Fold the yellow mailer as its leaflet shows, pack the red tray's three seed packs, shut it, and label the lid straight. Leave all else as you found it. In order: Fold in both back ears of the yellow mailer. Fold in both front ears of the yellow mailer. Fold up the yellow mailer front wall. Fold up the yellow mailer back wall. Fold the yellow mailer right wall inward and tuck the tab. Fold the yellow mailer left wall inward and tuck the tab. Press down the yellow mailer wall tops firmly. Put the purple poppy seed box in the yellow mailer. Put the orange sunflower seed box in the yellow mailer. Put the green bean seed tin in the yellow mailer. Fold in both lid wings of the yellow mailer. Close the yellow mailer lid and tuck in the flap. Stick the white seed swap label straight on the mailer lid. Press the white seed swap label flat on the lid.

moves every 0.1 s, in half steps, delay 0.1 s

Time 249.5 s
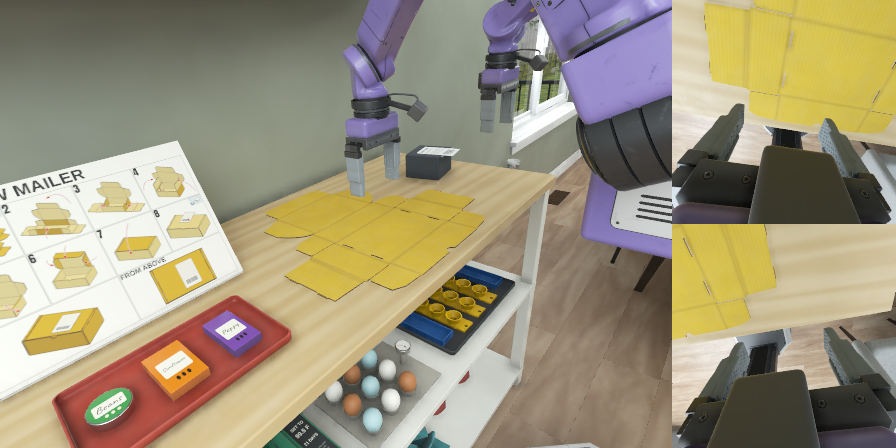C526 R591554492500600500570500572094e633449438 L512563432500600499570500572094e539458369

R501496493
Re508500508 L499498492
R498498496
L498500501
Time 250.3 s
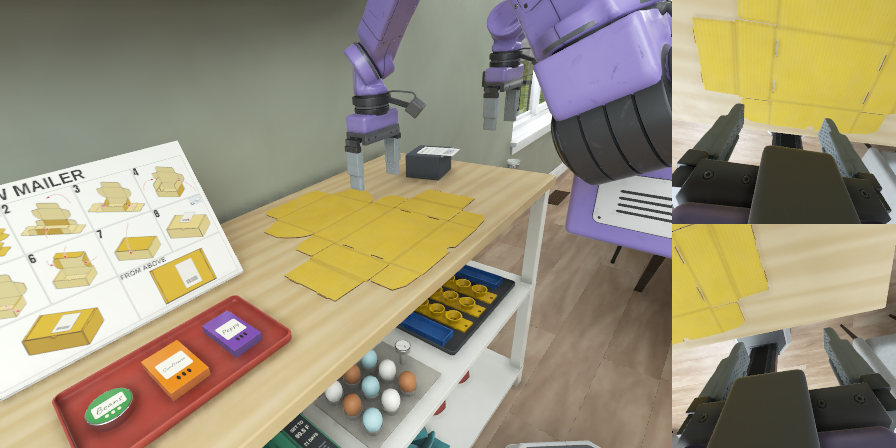C526 R593554493500600500572500570094e634449440 L512562436500600500572500570094e537458372

R499502498
R495508493497496497500
R487522479492490491500e491508525
R477536462487482484500e485514548
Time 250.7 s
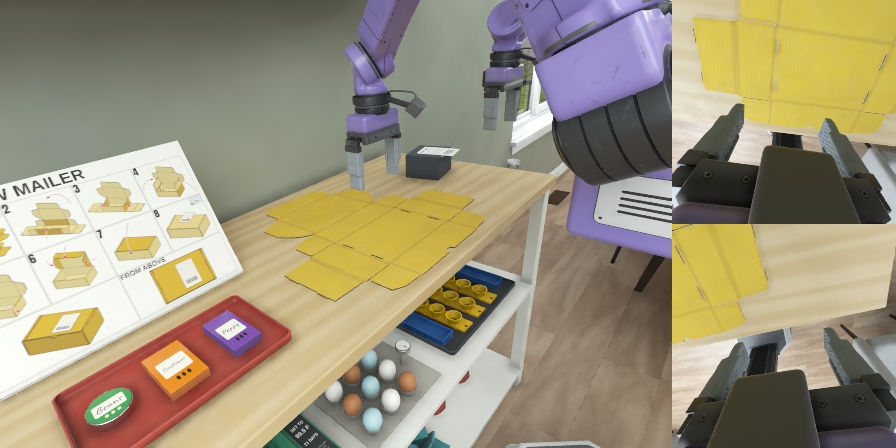C526 R593554493500600500572500570094e634449440 L512562436500600500572500570094e538458372

R468548444482474477500e481524569
R458556433480468474500e474534587
R451560425480462474500e471548601
R440556426483460477500e472562614
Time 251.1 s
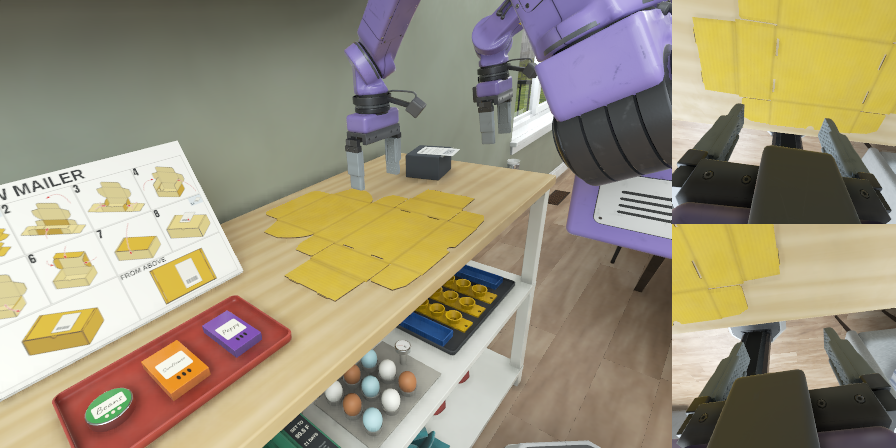C526 R588561485512599491562499579094e631453450 L512562436500600500572500570094e538458372

R430548432487462484500e475578619
R420538445492468492500e480592622
R411526464499476503500e487604618
R405514491505488511500e498614612
